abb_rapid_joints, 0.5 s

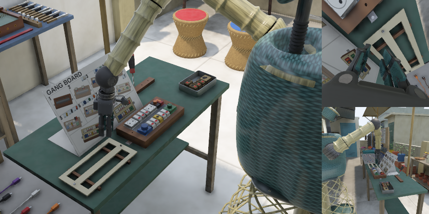R joints 123 -1 41 99 -46 -35 37, 690 160 893, 2 17 -99, -44 89 14, 36. Torso joints 641. Base. Camera -110 1146 1905, 39 -71 -59, -88 -47 -2
MoveAbsJ [123.2,-0.9,40.6,98.6,-45.6,-35.2,36.8], vmax, fine, tool0;
g_MoveTo 35.7;
Set_torso [640.6];
Set_base [0.0,0.0,0.0];

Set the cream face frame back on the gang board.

MoveAbsJ [116.9,-3.9,47.7,89.6,-53.3,-48.5,4.4], vmax, fine, tool0;
